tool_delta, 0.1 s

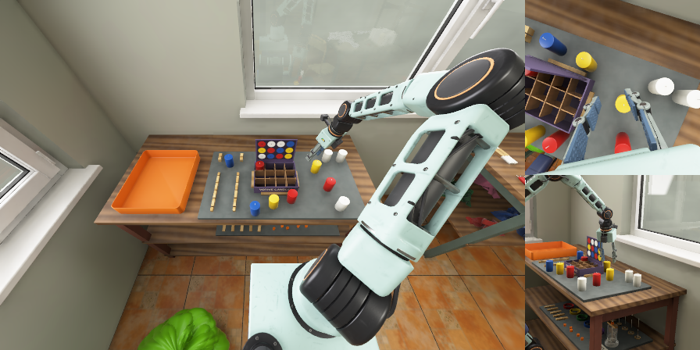R 250 601 603, -18 95 24, 81 1 59, 55. Base. Head 0 52. Camera 736, 0 78 62, 100 0 0

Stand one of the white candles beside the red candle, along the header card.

R486552495499501500500
